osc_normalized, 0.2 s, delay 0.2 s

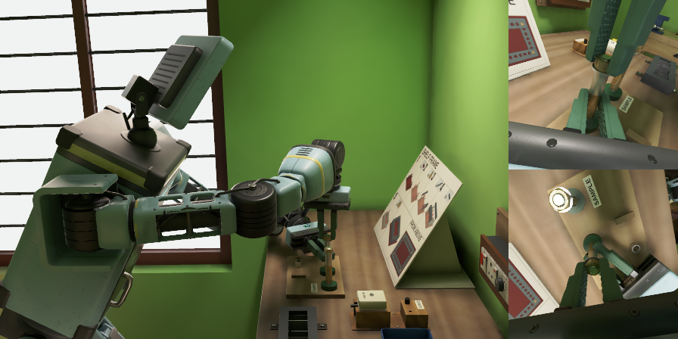R 558 64 120, 0 1 -100, -98 18 1, 18. L 555 68 60, 48 -84 -25, -86 -50 1, 15. Base. Camera 500 -1390 662, -8 97 -25, 100 7 -4

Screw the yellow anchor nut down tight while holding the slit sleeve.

[-0.001, -0.002, 0.021, 0.000, 0.000, 0.000, 1.00, 0.004, -0.004, 0.014, 0.000, 0.000, 0.000, 1.00, 0.000, 0.000, 0.000]
